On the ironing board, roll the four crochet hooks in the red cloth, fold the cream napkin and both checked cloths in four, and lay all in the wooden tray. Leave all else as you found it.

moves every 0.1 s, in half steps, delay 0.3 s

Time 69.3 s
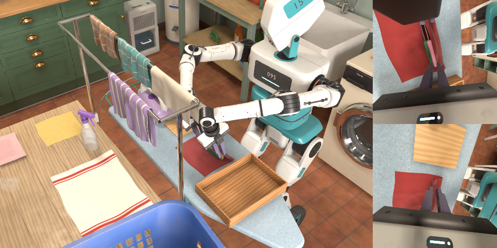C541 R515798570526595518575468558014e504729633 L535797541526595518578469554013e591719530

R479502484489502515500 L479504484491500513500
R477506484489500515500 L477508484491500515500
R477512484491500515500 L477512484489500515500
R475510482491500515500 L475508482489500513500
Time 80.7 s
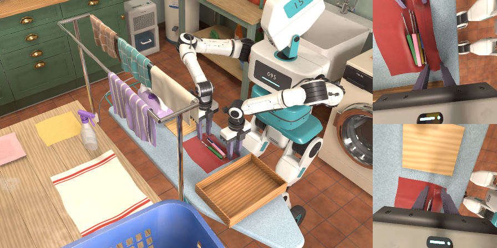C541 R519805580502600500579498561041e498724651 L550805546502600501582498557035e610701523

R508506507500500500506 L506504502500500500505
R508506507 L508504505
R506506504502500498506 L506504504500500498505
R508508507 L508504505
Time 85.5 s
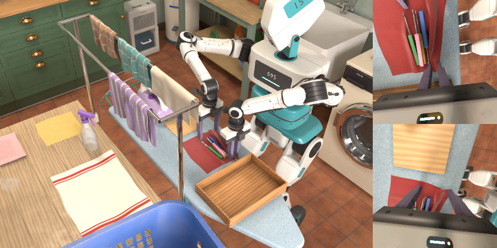C541 R524805583501600499580500561089e498723653 L549805545500600500582500557018e610701523

L504506502500500500513
L506506504
L508506505500500498515
L508506505
L508506505502500498506
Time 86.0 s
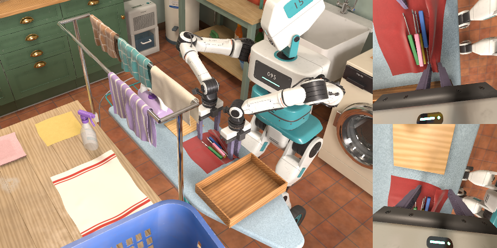C541 R524805583501600499580500561089e498723653 L549805546500600499582500557030e610701523

L510506505
L510506505500500500506
L510506507
L508506505500500498506
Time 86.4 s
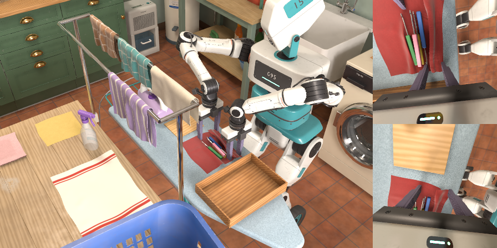C541 R524805583501600499580500561089e498723653 L550805546500600500582500557043e611700523

L508508505
L508508505502500498507
L510508507
L510508505500500498505
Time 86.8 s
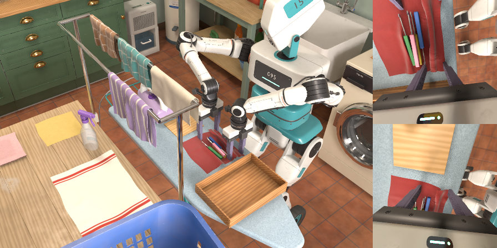C541 R524805583501600499580500561089e498723653 L551805547500600499582500557054e611700523

L512508507
L510508505500500498506
L510508505
L508508505502500498507
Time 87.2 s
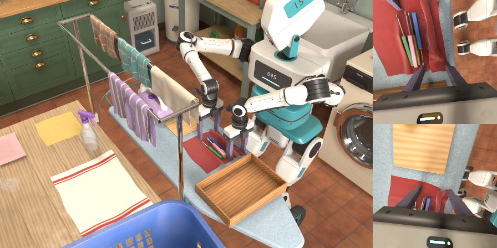C541 R524805583501600499580500561089e498723653 L553805548500600500582500557066e612699523

L510506505
L510506505500500498497
hold
L504506502502500498490
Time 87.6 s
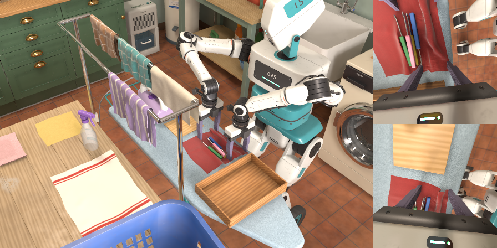C541 R524805583501600499580500561089e498723653 L554805549500600500582500557079e612699523

L504506502502500498490
L504506502500500498497
L502506500500500498509
L502506500
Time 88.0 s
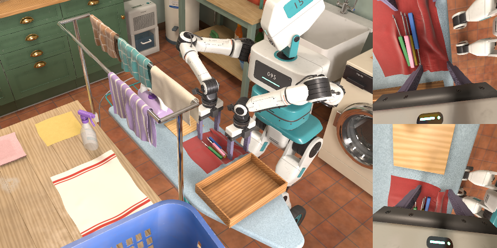C541 R524805583501600499580500561089e498723653 L554805549500600500582500557073e613698523

hold
hold
hold
hold
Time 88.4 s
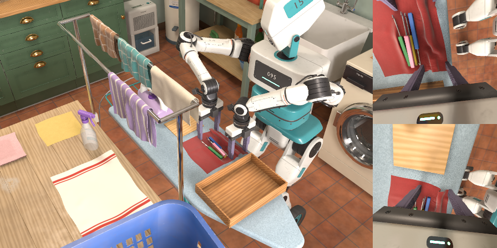C541 R524805583501600499580500561089e498723653 L555805550500600500582500557075e613698523

R502502502 L500502500502500498497
R502494502502498500500 L500494500502500498494
R502482502 L500484500
R502470498502498500494 L500474498500500502494
R499468488 L504472498
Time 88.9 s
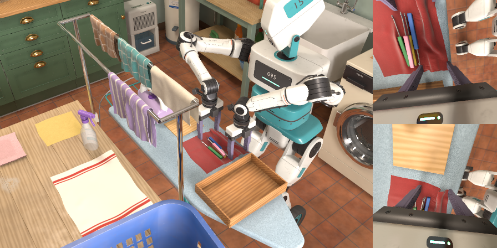C541 R524805583501600500579499561089e498723653 L555805550501600500582499557078e613698523

R498472472 L508474499500500500494
R499476460 L512478497
R500482450 L516484495500500498494
R506490450500502500494 L516488495
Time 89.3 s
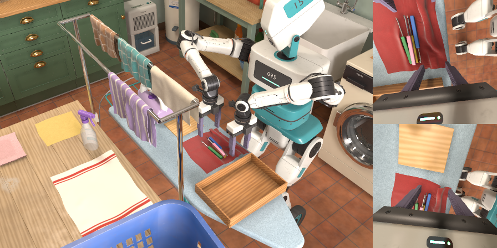C541 R524799582501600501579499562089e499721652 L555800549500600500582500557069e616696523

R509498455500504500500 L514492497500500500494
R511500457498504502495 L514494497
R513502457498504502500 L514494495500500500494
R515504459498504500500 L512496495
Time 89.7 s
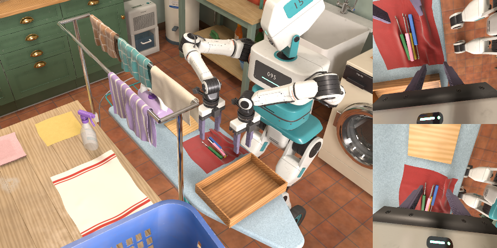C541 R525795571501600502579498561077e502720643 L559796549501600500582499557051e620694522

R515504465500504500500 L512500497500500500494
R510502477500504500500 L508500499
R507502486 L504500498500500500494
hold
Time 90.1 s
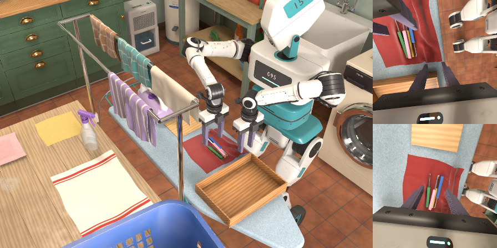C541 R528796562501600501581499558072e506720634 L562794548500600500582499557039e623693522

L500500500500500500494
R500500500
L500500500500500500495
R500500500500500500496
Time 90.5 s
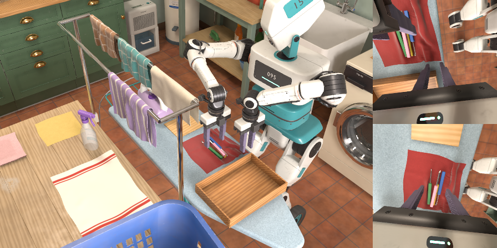C541 R529796559501600501582499557072e507721630 L563794547500600500582500557027e624693521

R500504498
R500508498498502500494
R500516498498504502497
R498522498
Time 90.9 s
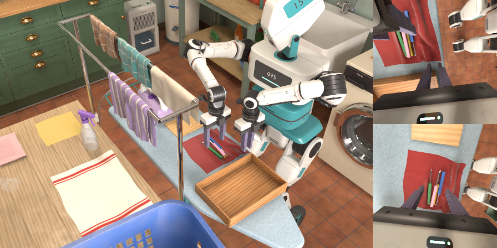C541 R529796559501600501582499557072e507721630 L563794547500600500582500557022e624693521

R500524498500502500500
R500524498
R500518500
R500510500
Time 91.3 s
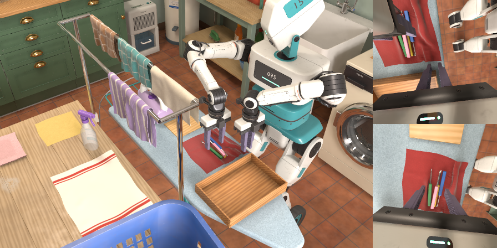C541 R529800559500600500583500556065e507722630 L563794547500600500582500557022e624693521

R500506500
hold
R500500500
hold
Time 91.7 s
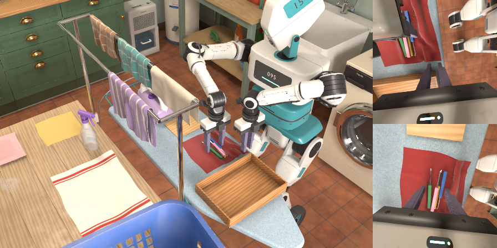C541 R529803559500600500583500555065e507724629 L563794547500600500582500557022e624693521

R500500500500500500496
R500500500
R502498502500500500494
hold
R502500502
R502500500500500500494
R502500500
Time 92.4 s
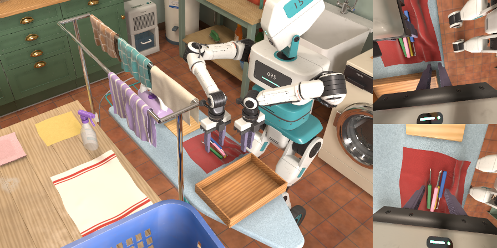C541 R529803559500600500583500555065e507724629 L563794547500600500582500557022e624693521

R504500502500500500496
hold
R502500502500500500496
R504500502
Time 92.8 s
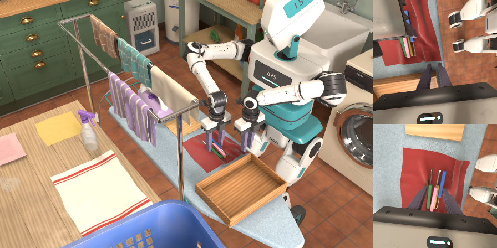C541 R530803559500600500583500555049e507724630 L563794547500600500582500557022e624693521

R504500502500500500496
hold
R502500502500500500496
hold
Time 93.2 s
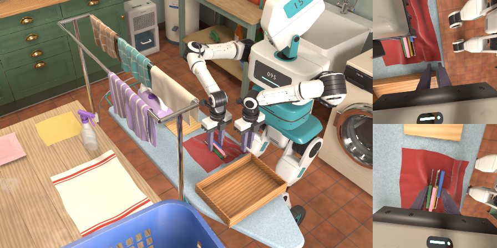C541 R530803560500600500583500555041e507724630 L563794547500600500582500557022e624693521

hold
hold
hold
R502500500500498500507 L500500500500500500503
R502496500
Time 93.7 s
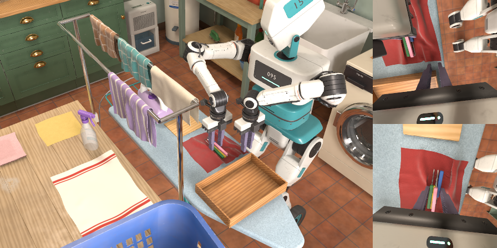C541 R531803560500600500583500555037e507723630 L563794547500600500582500557022e624693521

R502490500
R500472502 L500500502
R500456506500500500496 L498500506
R499466512 L497500510
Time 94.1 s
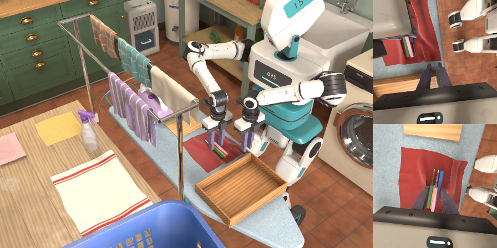C541 R531803560500600500583500556044e507723630 L563794547500600500582500557022e624693521

R501486520500498500494 L495500512
R500496532500496500500 L493502516
R501498544500494500494 L491502517
R504500552502494498500 L491504519
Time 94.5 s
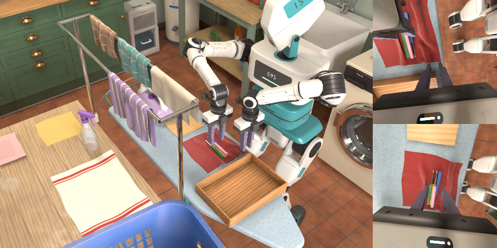C541 R531796562500600500583500556044e507720632 L562794549500600500582500557025e623693522

R504500554502496498494 L491506519
R506500553500496500500 L489508519
R507504547500496500500 L489508519
R507512537 L491512515
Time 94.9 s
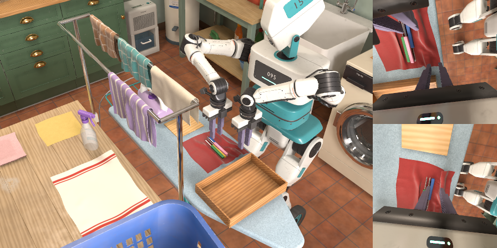C541 R531795572500600500580500560026e503719640 L560795553500600500582500557025e620693524

R506520526 L493516512
R505518516 L497514508
R503512510502500500497e500498502 L498510506
R504506504500500500497e502494500
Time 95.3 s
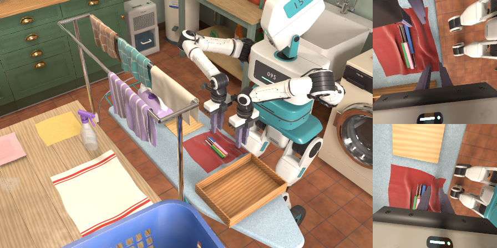C541 R533796581500600499579500561026e501719648 L558797556500600500582500557025e616693526

R502502500 L500502500
hold
hold
hold
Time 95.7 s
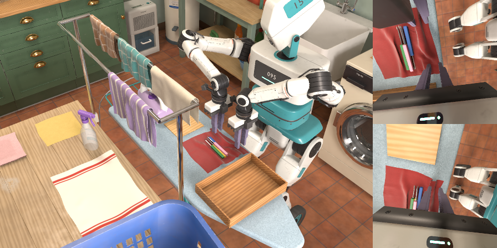C541 R534799583500600500579500561023e500719649 L557799558500600500582500557025e614694526

hold
R500502500 L500502500
R500506500 L500504500
R500510500 L500510500
R500514500502500500500e502496494 L500514500
R500514500e505492492 L500514500
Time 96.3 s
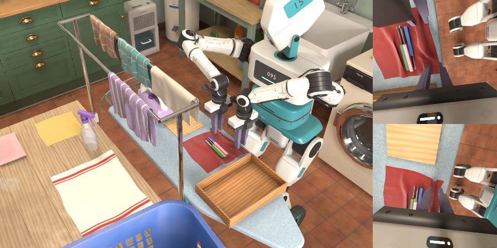C541 R534800583500600500579500561023e500719650 L558800558500600500582500557025e614694526

R500512500e502494496 L500514500
R500510500e502496498 L500510500
R500508500e502496498 L498506500
hold
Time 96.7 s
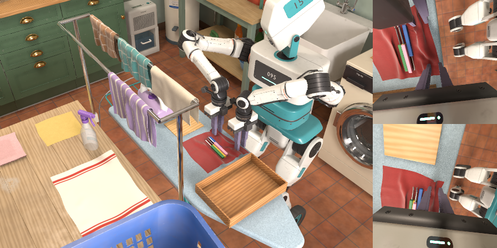C541 R534803583500600501579500561023e501719648 L558803558500600500582500557025e613695526

L500502500
hold
L500500500
hold
